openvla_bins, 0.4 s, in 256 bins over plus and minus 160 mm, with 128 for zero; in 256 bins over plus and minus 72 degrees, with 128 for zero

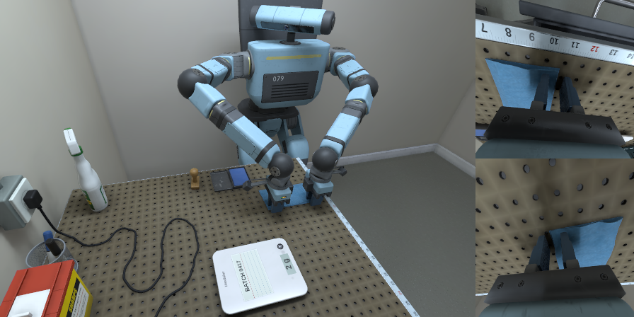R 128 161 859, -2 81 59, -24 -58 78, 22. L 269 143 889, -2 80 59, 24 58 -78, 22. Camera 651, 2 -81 -59

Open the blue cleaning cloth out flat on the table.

128 128 128 128 128 128 1 128 128 128 128 128 128 0
